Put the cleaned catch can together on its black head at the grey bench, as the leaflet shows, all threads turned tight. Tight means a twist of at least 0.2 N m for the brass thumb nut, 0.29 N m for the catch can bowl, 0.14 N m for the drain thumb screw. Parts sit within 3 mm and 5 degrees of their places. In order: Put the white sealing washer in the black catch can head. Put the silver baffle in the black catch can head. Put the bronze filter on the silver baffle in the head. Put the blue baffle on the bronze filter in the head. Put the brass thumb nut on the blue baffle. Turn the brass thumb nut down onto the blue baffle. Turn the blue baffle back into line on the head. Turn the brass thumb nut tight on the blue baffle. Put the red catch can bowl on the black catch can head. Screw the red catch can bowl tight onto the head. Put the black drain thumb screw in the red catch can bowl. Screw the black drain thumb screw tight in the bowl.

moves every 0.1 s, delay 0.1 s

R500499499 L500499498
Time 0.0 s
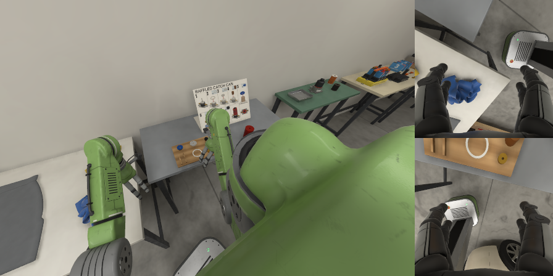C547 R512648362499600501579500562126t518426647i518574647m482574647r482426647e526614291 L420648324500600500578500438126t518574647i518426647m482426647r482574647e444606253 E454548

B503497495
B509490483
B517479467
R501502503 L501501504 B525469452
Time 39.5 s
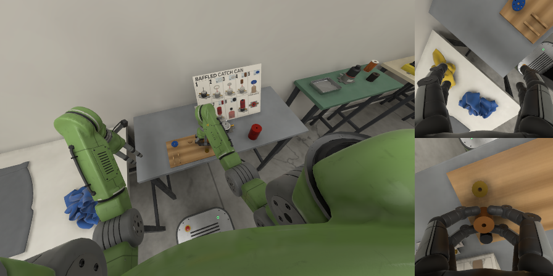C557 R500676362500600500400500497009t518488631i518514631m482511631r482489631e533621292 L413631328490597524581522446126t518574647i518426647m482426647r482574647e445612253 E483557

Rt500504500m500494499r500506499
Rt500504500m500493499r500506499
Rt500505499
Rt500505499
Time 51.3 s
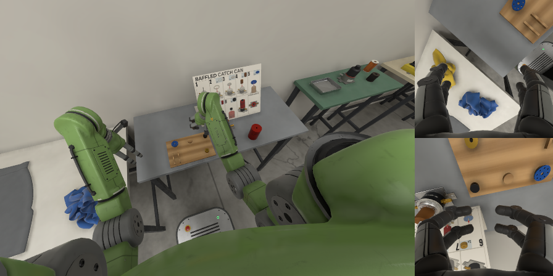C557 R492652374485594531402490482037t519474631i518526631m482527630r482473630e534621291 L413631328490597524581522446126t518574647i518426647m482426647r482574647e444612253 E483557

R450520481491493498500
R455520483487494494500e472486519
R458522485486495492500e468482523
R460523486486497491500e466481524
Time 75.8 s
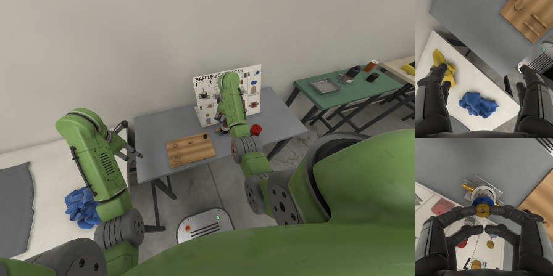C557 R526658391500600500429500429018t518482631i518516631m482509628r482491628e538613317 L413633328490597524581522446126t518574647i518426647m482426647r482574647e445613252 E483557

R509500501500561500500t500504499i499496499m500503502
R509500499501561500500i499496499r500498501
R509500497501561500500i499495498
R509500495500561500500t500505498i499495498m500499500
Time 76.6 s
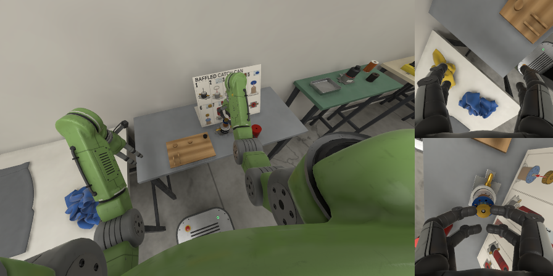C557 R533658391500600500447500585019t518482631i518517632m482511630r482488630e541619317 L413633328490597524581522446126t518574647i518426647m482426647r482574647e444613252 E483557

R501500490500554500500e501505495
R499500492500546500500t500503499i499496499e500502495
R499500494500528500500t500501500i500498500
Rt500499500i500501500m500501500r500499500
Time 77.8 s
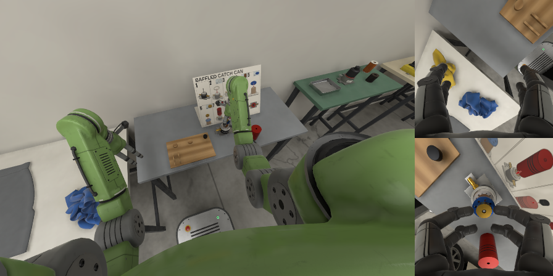C557 R534659387500600500531500595031t518477631i518523631m482521630r482479630e541622314 L413633328490597524581522446126t518574647i518426647m482426647r482574647e445613252 E483557

hold
R500499500500497500500
R501499502500482500500
R501499504500464500500
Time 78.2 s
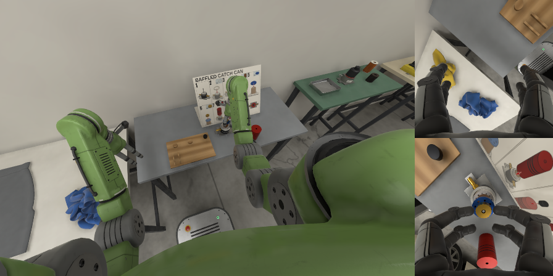C557 R534659387500600500527500596029t518477631i518523630m482522631r482478630e541622314 L413633328490597524581522446126t518574647i518426647m482426647r482574647e444613252 E483557

R500499506500450500500
R498499507500443500500
R496499507501440500500
R494499506501439500500
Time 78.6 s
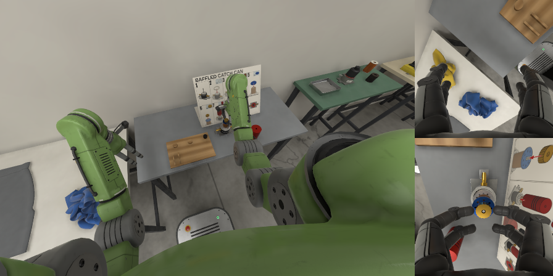C557 R534659390500600499454500589029t518477631i518523630m482522631r482478630e541619317 L413633328490597524581522446126t518574647i518426647m482426647r482574647e444613252 E483557

R493499504500439500500
R492499503500439500500
R491499501500439500500
R491499499501439500500
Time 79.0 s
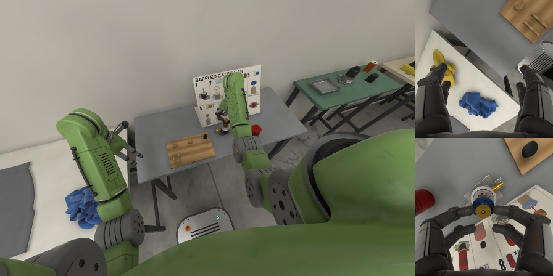C557 R531659392500600499402500519029t518477631i518523630m482522631r482478630e540616318 L413633328490597524581522446126t518574647i518426647m482426647r482574647e445613252 E483557

R491499496501440500500
R492499495500440500500
R493500493500439500500
R494499492500439500500
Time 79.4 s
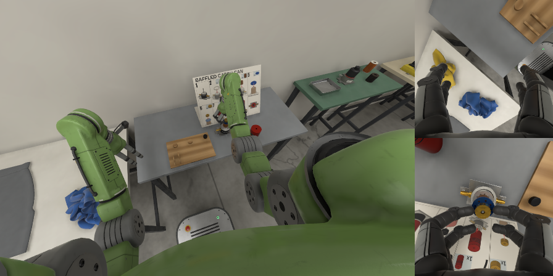C557 R527659391500600500424500435029t518477631i518523630m482522631r482478630e539613317 L413633328490597524581522446126t518574647i518426647m482426647r482574647e445613252 E483557

R496499490500440500500
R498499490500439500500
R500500490500439500500
R502500490500439500500
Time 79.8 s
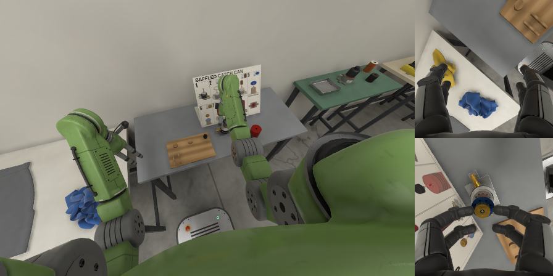C557 R525659388500600500503500400029t518477631i518523630m482522631r482478630e538612313 L413633328490597524581522446126t518574647i518426647m482426647r482574647e445613252 E483557

R504499491500439500500
R506499492500439500500
R508499493500439500500
R509500494500439500500
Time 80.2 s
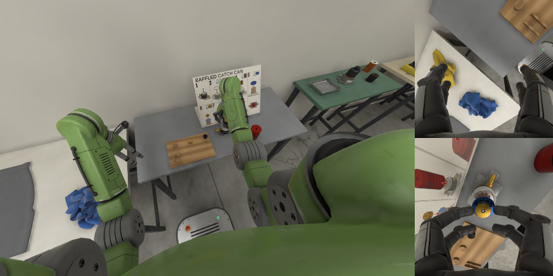C557 R527659385500600500580500440029t518477631i518523630m482522631r482478630e539609310 L413633328490597524581522446126t518574647i518426647m482426647r482574647e445613252 E483557

R509500497500440500500
R509499499500441500500t500504500i500497500m500497500r500503500
R508499500500446500500t500506500i500495500m500495500r500505500
R507500501500454500500
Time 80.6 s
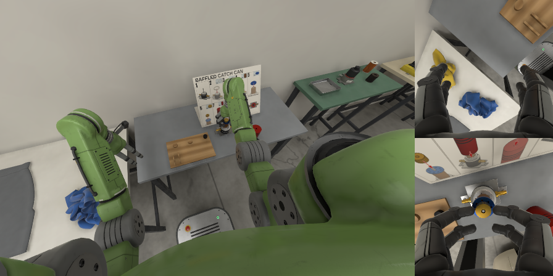C557 R531659384500600500597500523026t518479631i518522630m482521631r482479630e541606308 L413633328490597524581522446126t518574647i518426647m482426647r482574647e444613253 E483557

R504500500500472500500t500504500i500495500m500495500r500505500
Rt500498500i500499500m500499500r500501500
R500499499t500501498i500495498m500496498r500504498
Rt500504496i500491495m500492495r500508495
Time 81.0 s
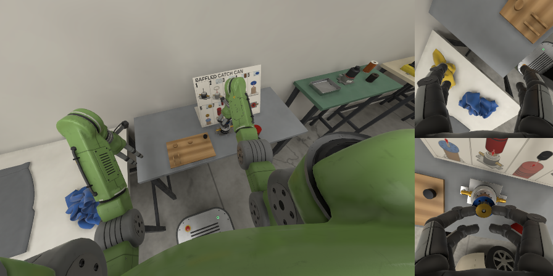C557 R532660384500600500584500554021t518481631i518519631m482517631r482483630e541604308 L413633328490597524581522446126t518574647i518426647m482426647r482574647e445613252 E483557

R499499499500503500500t500507495i500488493m500489494r500511494
R497499498500518500500r500508496
R494498497500537500500t501508497i500487494m500493498r500506498
R492498497500551500500i500487495r500504500
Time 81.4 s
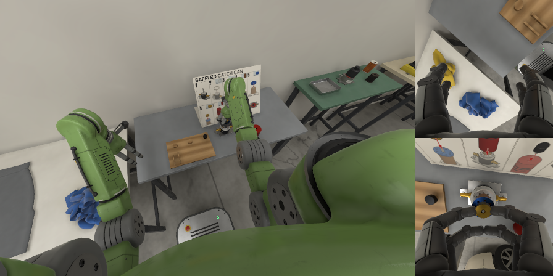C557 R531660384500600500593500538018t518483629i518517629m482507625r482493625e541604308 L413633328490597524581522446126t518574647i518426647m482426647r482574647e444613252 E483557

R491498499500557500500t500509497
R491499501500560500500t500508497m500498500r500502500
R491499503500561500500t500506497i500490495m500500501r500500501
R493499505500561500500t500505498i500492497m500502502r500498502
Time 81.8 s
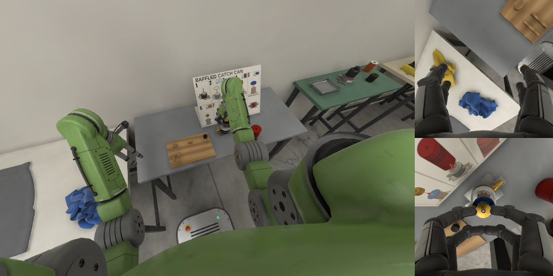C557 R528660384500600500590500456018t518483631i518517631m482506626r482493627e540608309 L413633328490597524581522446126t518574647i518426647m482426647r482574647e445613253 E483557

R495499506500561500500t500504499i500494498m500504502r500496502
R497500507500561499500t500503499i500495498m500504502r500496502
R498500508500561499500t500502498i500496498m500504501r500496501
R500500508500561500500t500502498m500504501r500496501
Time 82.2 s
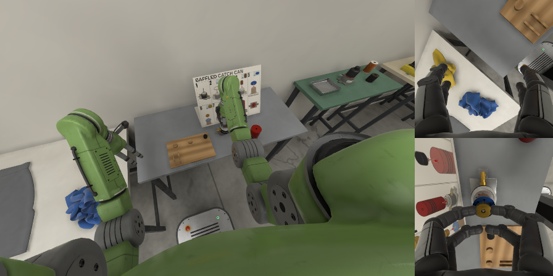C557 R525660387500600500522500402019t519482631i518517631m482510629r482490629e539611312 L413633328490597524581522446126t518574647i518426647m482426647r482574647e445613252 E483557

R503500507500561500500t500502499i500497499
R505500507500561500500i500496498m500501500r500499500
R506500506500561500500t500505498i500493497m500497499r500503499
R508499504500561500500t500507497i500491496m500494498r500506498
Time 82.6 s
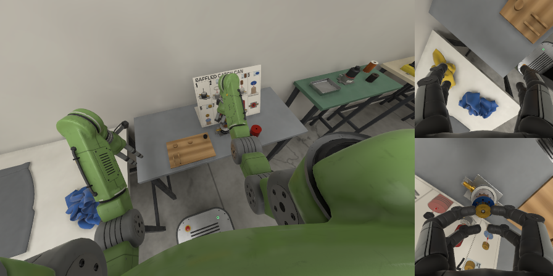C557 R526660391500600500437500422019t519482631i518517631m482513629r482487629e538613316 L413633328490597524581522446126t518574647i518426647m482426647r482574647e445613252 E483557

R509499502500561500500i500490495m500494497r500506497
R509499501501561500500
R510499498501561500500t500505497i501492496m500500499r500500499
R510499496500561500500t500504498i501493497m500502501r500498501
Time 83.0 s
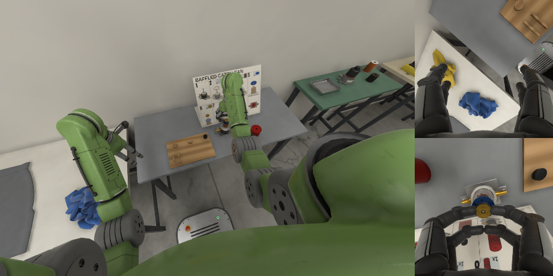C557 R530660392500600500400500500018t519483631i518517631m482507627r482493627e539615318 L413633327490597524581522446126t518574647i518426647m482426647r482574647e445613252 E483557

R509500494500561500500i501494498m500503502r500497502
R507500493500561500500t500503499i501494498m500503502r500497502
R506499491500560500500t500502499i501495498m500503502r500497502
R504499490500561500500i501496498m500503501r500497501
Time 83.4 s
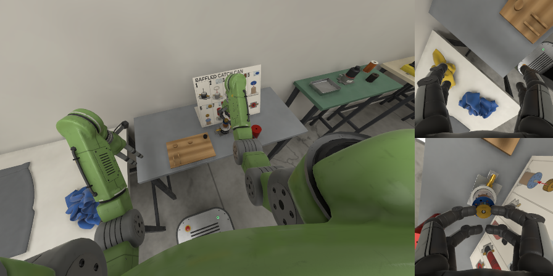C557 R533660391500600500438500578019t519483631i518517631m482510628r482490629e541619317 L413633327490597524581522446126t518574647i518426647m482426647r482574647e445613252 E483557

R502500489500560500500i501496498
R500500490500555500500i501495498
R499499492500545500500i501496499m500499500r500501500
R499499495500527500500t500501500i500498500m500499500r500501500
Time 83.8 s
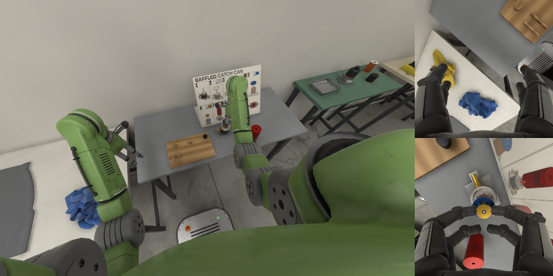C557 R534660387500600500516500599019t519483631i518518631m482512629r482487629e541622315 L413633328490597524581522446126t518574647i518426647m482426647r482574647e444613252 E483557

Rt500499500i500501500m500500499r500500499
Rt500498500m500502500r500498500
Rt500498500i500502500m500503500r500497500
R500499498500500500500t500497500i500502500m500504501r500496501
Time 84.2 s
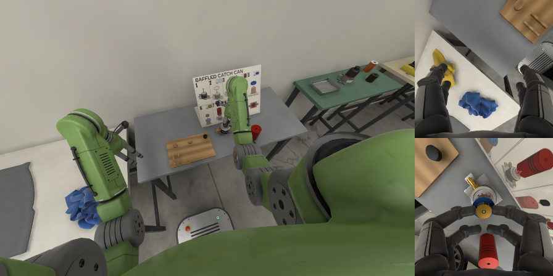C557 R534660387500600500531500595022t519481631i518519631m482513629r482487629e541623314 L413633328490597524581522446126t518574647i518426647m482426647r482574647e444613252 E483557

Rt500495500i500506500m500508501r500492501
Rt500497500i500506500m500508501
Ri500506500r500494501
Ri500502500
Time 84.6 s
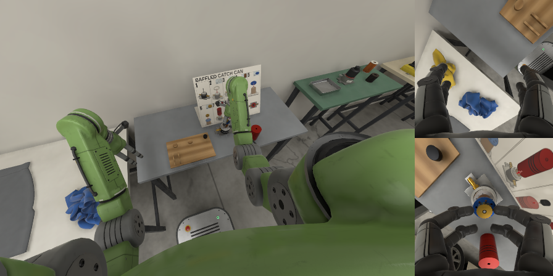C557 R534660386500600500532500595031t519477631i518524631m482520630r482480630e541623314 L413633328490597524581522446126t518574647i518426647m482426647r482574647e444613252 E483557

R501500500500497500500
R501500502500481500500r500499500
R501499505500463500500i500499500
R500499507500450500500
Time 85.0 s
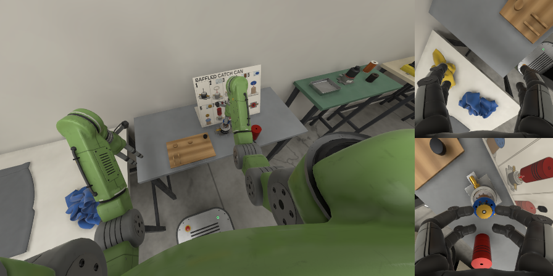C557 R534660387500600500513500599032t519477631i518525631m482522630r482478630e541623315 L413633328490597524581522446126t518574647i518426647m482426647r482574647e444613252 E483557

R498499507500443500500
R496499507500440500500i500498500
R495499506501439500500
R493498505501440500500i500498500
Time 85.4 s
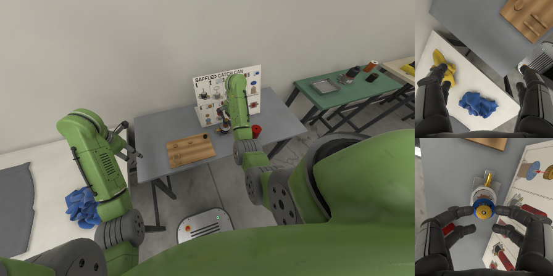C557 R533660391500600499435500576031t519477631i518524631m482522630r482478630e541619317 L413633328490597524581522446126t518574647i518426647m482426647r482574647e444613252 E483557

R492499503500440500500
R491499501500439500500
R491499499500439500500
R492499497501439500500
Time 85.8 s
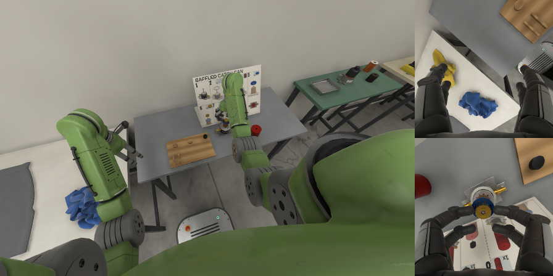C557 R530660392500600500400500497030t519477631i518523631m482522630r482478630e540616318 L413633328490597524581522446126t518574647i518426647m482426647r482574647e445613252 E483557

R492498495500439501500
R493499493500440500500
R494499492500440500500
R495499490500439500500
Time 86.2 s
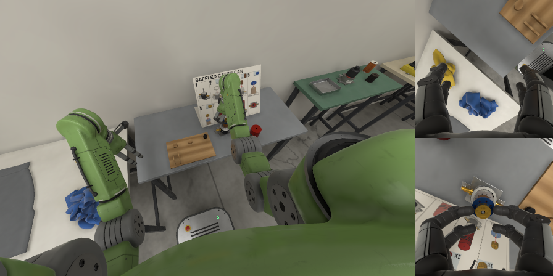C557 R526660391500600500440500420029t519477631i518523631m482522630r482478630e538614317 L413633328490597524581522446126t518574647i518426647m482426647r482574647e445613252 E483557

R497499490500439500500
R500499490500439500500
R503499490500439500500
R504499490500439501500
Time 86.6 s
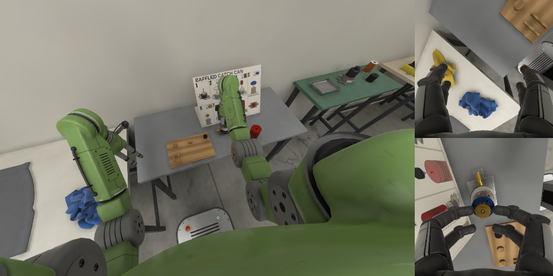C557 R526660387500600500525500403029t519477631i518523631m482522630r482478630e538613313 L413633328490597524581522446126t518574647i518426647m482426647r482574647e445613252 E483557

R506500491500440501500
R508499493500439500500
R508499495500439500500
R509499497500439500500
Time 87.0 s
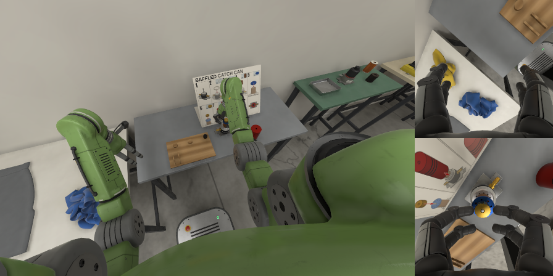C557 R528659384500600500591500459029t519477631i518523631m482522630r482478630e539610309 L413633328490597524581522446126t518574647i518426647m482426647r482574647e444613253 E483557

R509499499500440500500t500503500i500497500m500498500r500503500
R508499500500446500500t500505500i500495500m500495500r500505500
R507499501500454500500i500495500
R504500500500473500500t500504500i500495500m500495500r500505500
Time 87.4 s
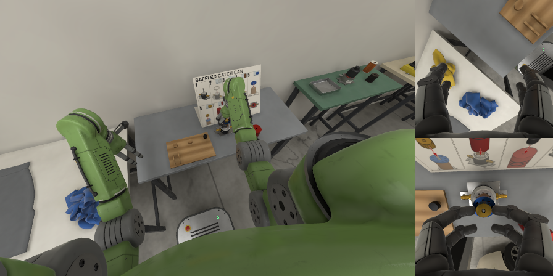C557 R532659384500600500592500540023t519480631i518520631m482520630r482481630e541606308 L413633328490597524581522446126t518574647i518426647m482426647r482574647e444613253 E483557

R501499499500490500500t500500499i500499500m500496500r500504500
R500499499t500501498i500496497m500497498r500504498
Rt500504497i500491495m500493496r500507496
R499499499501504500500t500506496i500487493m500490494r500510494
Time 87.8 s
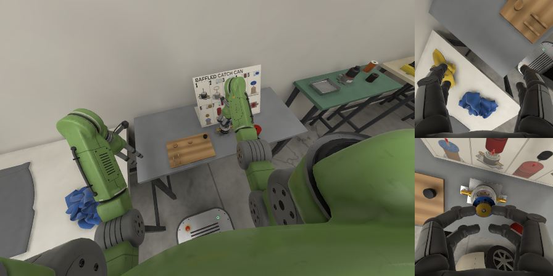C557 R532660384500600499584500554021t519482630i518518630m482515629r482486630e541605308 L413633328490597524581522446126t518574647i518426647m482426647r482574647e444613252 E483557

R497499498501519500500t500506497m500492496r500508496
R494499497500536500500t500508497i500486494m500493497r500507497
R492498497500550500500t500509497m500496499r500504499
R491499499500557500500m500497500
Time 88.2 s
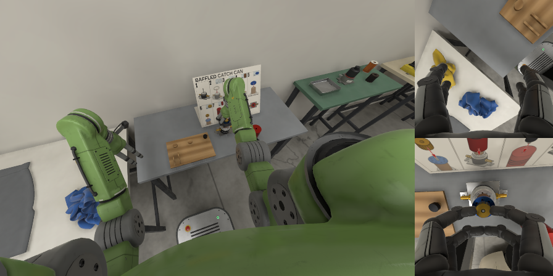C557 R531660384500600500598500520018t519482630i518516630m482507625r482494625e541607308 L413633328490597524581522446126t518574647i518426647m482426647r482574647e444613253 E483557

R491499501500560500500t500508497i500487494m500498500r500502500
R492499503500561500500t500506498i500490496m500500501r500500501
R493500505500561500500t500504498i500492497m500502502r500498502
R494500506500561500500t500503498i500494497m500504502r500496502
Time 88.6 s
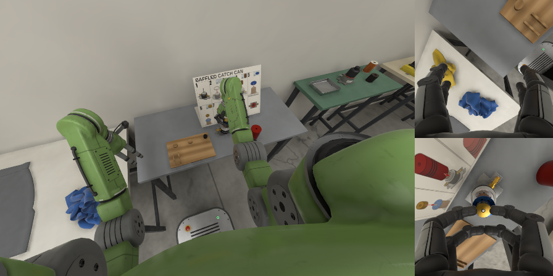C557 R527659385500600500578500437018t519483631i518517631m482507627r482493627e539610309 L413633328490597524581522446126t518574647i518426647m482426647r482574647e445613253 E483557

R496500507500561500500t500502499i500495498m500504502r500496502
R499500508500561500500i500496498m500504502r500496502
R501500508500561500500t500502500m500504502r500496502
R503500508500561500500
